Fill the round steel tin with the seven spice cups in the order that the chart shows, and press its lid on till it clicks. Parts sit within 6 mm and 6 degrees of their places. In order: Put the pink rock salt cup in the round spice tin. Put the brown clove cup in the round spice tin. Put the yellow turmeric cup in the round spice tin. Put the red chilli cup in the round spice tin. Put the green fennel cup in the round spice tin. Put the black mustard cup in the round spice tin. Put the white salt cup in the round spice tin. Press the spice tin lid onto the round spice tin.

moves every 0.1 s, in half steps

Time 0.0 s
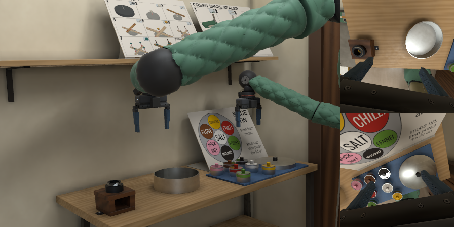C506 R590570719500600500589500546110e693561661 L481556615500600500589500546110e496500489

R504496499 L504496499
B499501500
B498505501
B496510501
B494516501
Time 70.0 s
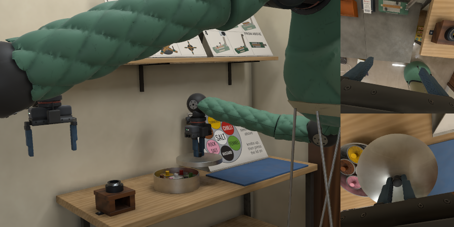C506 R523591655500600500578500562021e634558594 L414556526501600500586500552110e437500401

R408496442
R415498446
R424506451
R443510463
R464514477
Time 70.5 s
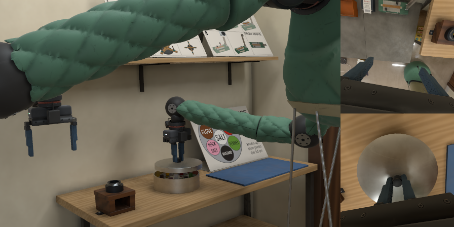C506 R502593643500600500578500562021e617557589 L414556526501600500586500552110e437500401

R485514489
R497508497
hold
hold
hold
R503504497
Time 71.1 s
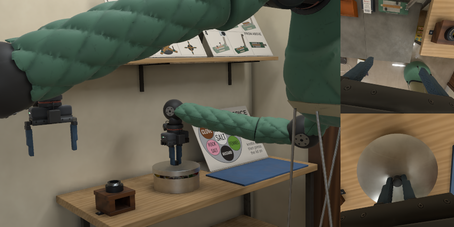C506 R501595642500600500578500562021e615557588 L414556526501600500586500552110e437500401

R503510497
R504514499e489490504
R502512500
R504514499
R503514497
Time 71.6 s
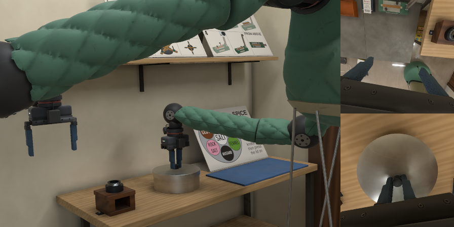C506 R501600642500600500578500562021e616557587 L414556526501600500586500552110e437500401

R502510500
R502504500
hold
R504498499
hold
hold
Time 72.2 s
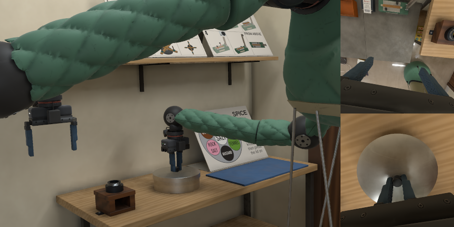C506 R501602642500600500578500562021e616557587 L414556526501600500586500552110e437500401

R502504500
R502512500
R503518497
R504526499
R504530499
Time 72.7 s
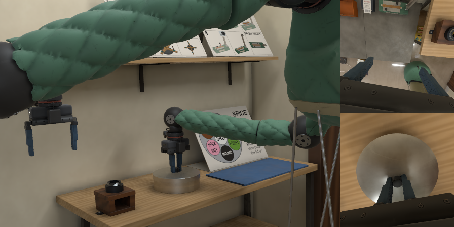C506 R501603642499600500578500563022e616557587 L415556526500600500586500552110e437500402

R504528499
hold
R504526499500500500500
hold
hold
R504514499
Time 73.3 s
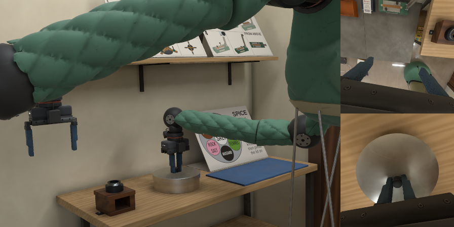C506 R501603642500600500578500563021e615557587 L414556526500600500586500552110e437501402

R504504499
R504496499
R504492499
R504490499
hold
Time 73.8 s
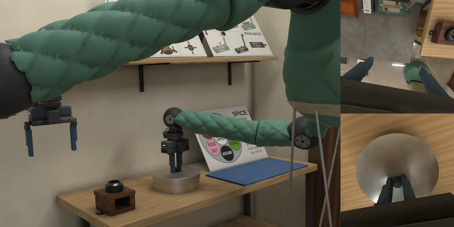C506 R501603642500600500578500563021e616557587 L414556526501600500586500552110e437501402

hold
hold
R503490497500500500524
hold
R502490500
R502492500
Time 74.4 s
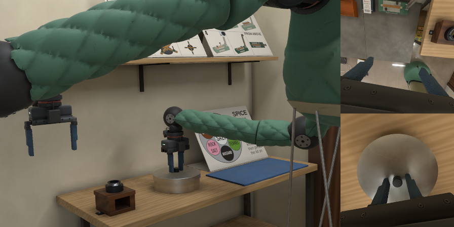C506 R501602642500600500578500562045e616557587 L414556526501600500586500552110e437500401

hold
hold
R502496500500500500505
R502484500
R504466499500500502530
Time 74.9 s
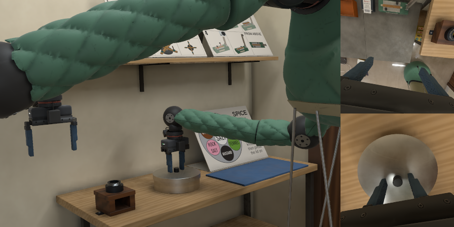C506 R501601642500600500578500563050e616557587 L414556526501600500586500552110e437500401

R505442497
R509424492500500500539
R517418482
R528420469
R536438460
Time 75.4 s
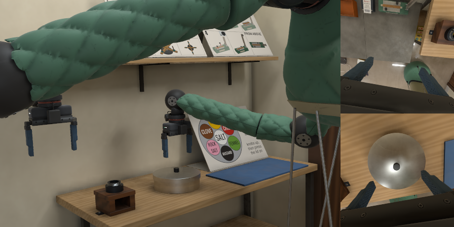C506 R504583638500600500578500563110e618557588 L414556526501600500586500552110e437500401

R538454457
R534470460
R528478468
R520486477
R515490485
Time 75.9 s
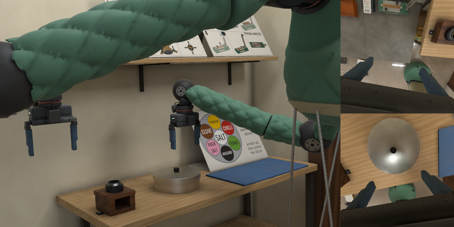C506 R511575629500600500578500563110e624561586 L414556526501600500586500552110e437500401

hold
R505496497
hold
hold
hold
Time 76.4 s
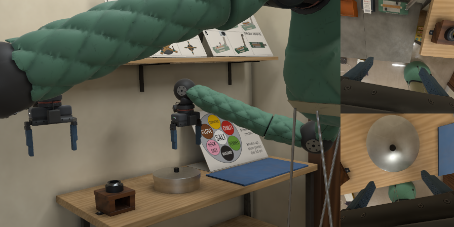C506 R512575628500600500578500563110e625561585 L414556526501600500586500552110e437500401

hold
hold
hold
hold
hold
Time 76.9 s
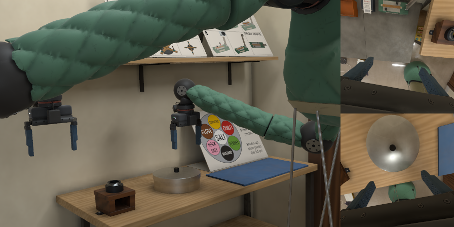C506 R512575628500600500578500563110e625561585 L414556526501600500586500552110e437500401

done
